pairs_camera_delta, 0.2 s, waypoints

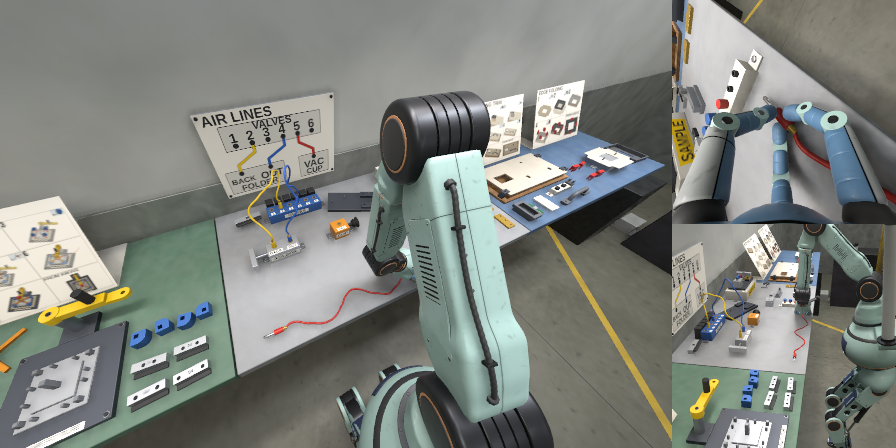R 276 146 758, 64 24 73, -64 70 33, 12, tips 0 -18 147, 12 0 143, -12 1 143. Base. Head -25 48. Camera 1521, 0 -67 -74

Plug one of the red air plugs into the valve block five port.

position x=+0 y=+0 z=+1 rotation rx=-0.1 ry=-0.3 rz=+0.1 grip=-12 thumb thumb_x=+0 thumb_y=+6 thumb_z=-2 index index_x=-11 index_y=+3 index_z=-4 middle middle_x=+13 middle_y=-1 middle_z=-6 | head pan=+0.1 tilt=+0.0
